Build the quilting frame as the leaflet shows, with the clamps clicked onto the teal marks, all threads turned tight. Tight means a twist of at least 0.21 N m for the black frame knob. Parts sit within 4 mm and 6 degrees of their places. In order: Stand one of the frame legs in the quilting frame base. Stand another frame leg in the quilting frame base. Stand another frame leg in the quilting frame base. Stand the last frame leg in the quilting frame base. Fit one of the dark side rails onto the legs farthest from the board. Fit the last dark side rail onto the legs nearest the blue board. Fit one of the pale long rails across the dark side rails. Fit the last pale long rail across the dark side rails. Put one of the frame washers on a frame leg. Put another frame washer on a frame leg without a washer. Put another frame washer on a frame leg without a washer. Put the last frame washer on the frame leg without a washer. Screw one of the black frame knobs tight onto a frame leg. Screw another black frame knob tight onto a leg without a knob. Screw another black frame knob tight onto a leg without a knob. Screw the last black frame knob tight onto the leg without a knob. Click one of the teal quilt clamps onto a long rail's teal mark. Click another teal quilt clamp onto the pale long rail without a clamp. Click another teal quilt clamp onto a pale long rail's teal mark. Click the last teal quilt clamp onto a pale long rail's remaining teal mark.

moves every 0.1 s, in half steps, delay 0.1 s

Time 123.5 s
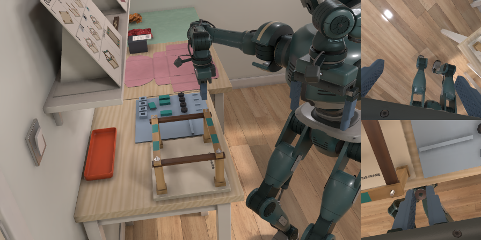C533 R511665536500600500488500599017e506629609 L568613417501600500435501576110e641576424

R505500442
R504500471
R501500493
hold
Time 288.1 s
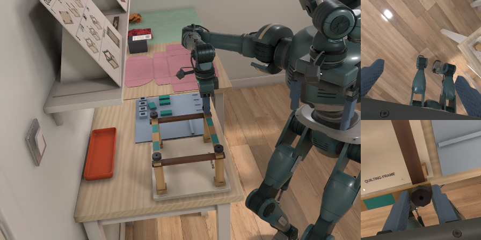C533 R512671528500600500481500598035e502629602 L568613417501600500435501576110e640578424

R500500500500390500500e501498502
R500500500500390500500
R500500500500392500500
R500502500500392500500
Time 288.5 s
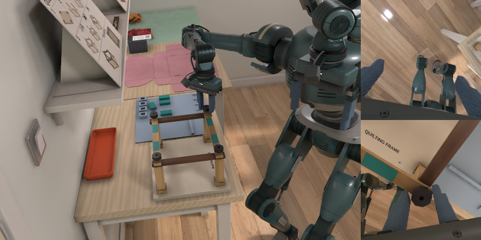C533 R512671528500600499414501552035e502629602 L568613417501600500435501576110e640578424

R500500500500390500500
R500500500500390500500e502494499
R500500500500390500500
R500500500500390500500
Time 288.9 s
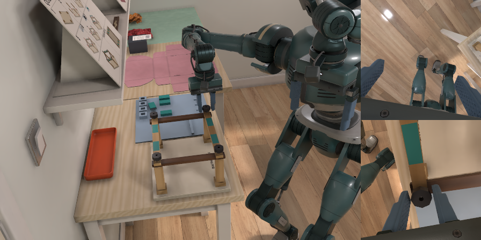C533 R512671528500600499404500471035e502629602 L568613417501600500435501576110e640578424

R500500500500392500500
R500500500500392500500
R500500500500390500500
R500500500498390501500
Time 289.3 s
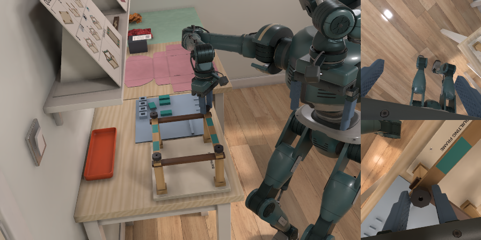C533 R512671528501600499457500410035e502630602 L568613417501600500435501576110e640578424

R500500500498392501500e502500504
R500500500500392500500
R500500500501390502500
R500500500500390500500
